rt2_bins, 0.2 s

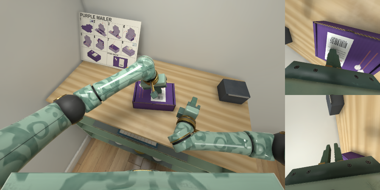R 421 -233 925, 86 -47 -19, -20 4 -98, 12. L 509 -88 887, 15 -39 -91, 15 92 -37, 0. Base. Head 0 55. Camera 126 -1 1399, 57 0 -82, 0 -100 0

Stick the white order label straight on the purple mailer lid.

0 128 128 128 128 128 128 227 109 130 131 128 128 128 255 128 128 128 128 128
